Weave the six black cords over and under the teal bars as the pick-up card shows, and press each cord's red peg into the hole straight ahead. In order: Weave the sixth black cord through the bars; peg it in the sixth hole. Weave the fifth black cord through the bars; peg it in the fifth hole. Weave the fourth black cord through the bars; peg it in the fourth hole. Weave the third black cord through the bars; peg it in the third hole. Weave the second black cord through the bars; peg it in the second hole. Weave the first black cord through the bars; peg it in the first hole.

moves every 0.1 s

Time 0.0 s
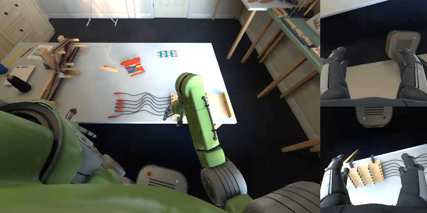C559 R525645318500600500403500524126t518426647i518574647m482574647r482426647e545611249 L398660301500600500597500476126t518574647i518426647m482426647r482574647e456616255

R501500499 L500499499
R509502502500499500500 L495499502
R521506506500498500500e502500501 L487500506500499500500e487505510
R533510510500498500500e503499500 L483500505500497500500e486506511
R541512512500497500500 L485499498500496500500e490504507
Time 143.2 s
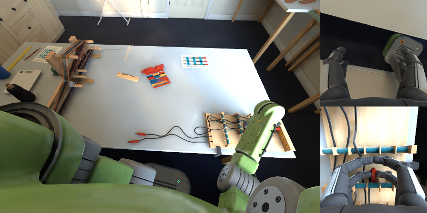C559 R625673308530595498494500400000t518494632i518505632m482511631r482487631e561622247 L382660277500600500599500514126t518574647i518426647m482426647r482574647e452621256

R505490500499500482500
R509489499499500486500
R514487499500501493500
R516489499503508505500t500503497i500494496m500497498r500503498
R516492498507517516500
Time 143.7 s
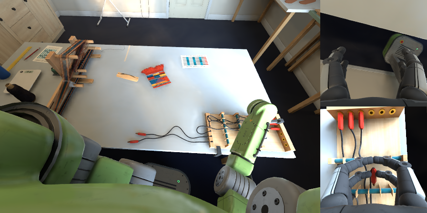C559 R631667308545589496489501401000t518494632i518505632m482511631r482487631e560623247 L382660277500600500599500514126t518574647i518426647m482426647r482574647e453621256

R513495498509525524500t500502497i500495496
R510496498511530527500r500503499
R508497498511534524500
R508498497510537519500i500496497
R507498497508539512500e516495501
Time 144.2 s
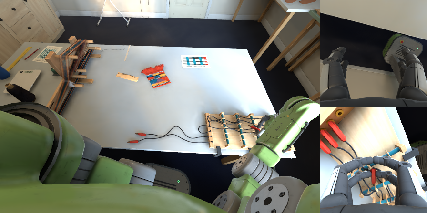C559 R635666307504600502437504423000t518493631i518505631m482511630r482487631e576617255 L382660277500600500599500514126t518574647i518426647m482426647r482574647e452621256

R507498497506542506500t500502498
R507499497504543503500i500496498
R507499497503543502500t500502499i500497498
R507499498502543503500t500502499
R506500499503543504500
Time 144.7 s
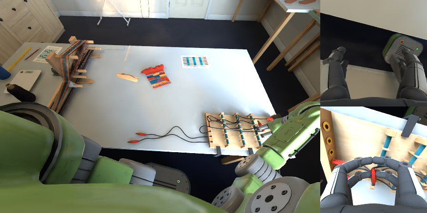C559 R639666306500600508401501489000t518492630i518505631m482511630r482487631e579619254 L382661277500600500599500514126t518574647i518426647m482426647r482574647e452621256

R507500499503543504500
R507500499503544504500
R507499499503544505500t500501499
R506499499503543505500
R507499500503543505500
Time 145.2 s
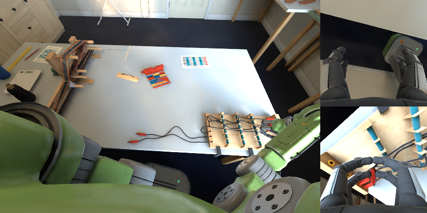C559 R642666306501599513422492562000t518492630i518505631m482511630r482487631e581622254 L382661277500600500599500514126t518574647i518426647m482426647r482574647e452621256

R507499500503543506500
R508499500503543507500i500498498
R508500500504542507500
R508505500507539507500
R507512499511533507500
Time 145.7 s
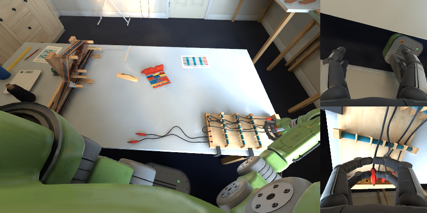C559 R647667307501598520488480597000t518492630i518505630m482511630r482487631e583626253 L382661277500600500599500514126t518574647i518426647m482426647r482574647e452621256

R505517499514520504500
R503518498514508501500
R501512498509501499500
R500504499504500499500t500504498i500494497m500494497r500506497
Rt500505498i500493497
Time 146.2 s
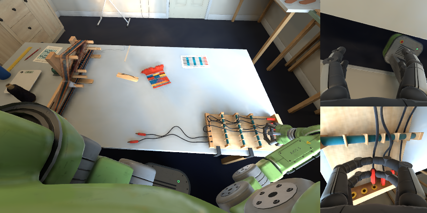C559 R648674307503593537506463593000t518492630i518505630m482511630r482487631e580631248 L382661278500600500599500514126t518574647i518426647m482426647r482574647e452621256

Rt500505498i500492497
Rt500505498
R500500499t500505498i500492496
Rt500506498
R504499499501500500500t500506497i500492495
R507499500
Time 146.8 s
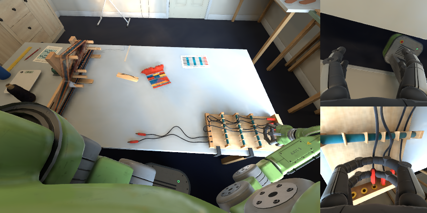C559 R650674307503593538506462592000t518494631i518505631m482511630r482487631e581631248 L382661277500600500599500514126t518574647i518426647m482426647r482574647e452621256

R509499500i500491495
R508499499t500506497
R505499499
R502499499r500506497
Ri500490495
Rm500494497
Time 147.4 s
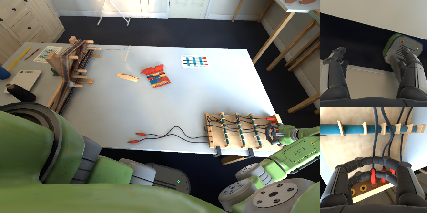C559 R652674307503593538506462592000t518494631i518505632m482511630r482487631e583630249 L382661277500600500599500514126t518574647i518426647m482426647r482574647e452621256

R502499499
R507499499500501498500
R514499499500502495500
R516499499500502495500
R516499499500502496500
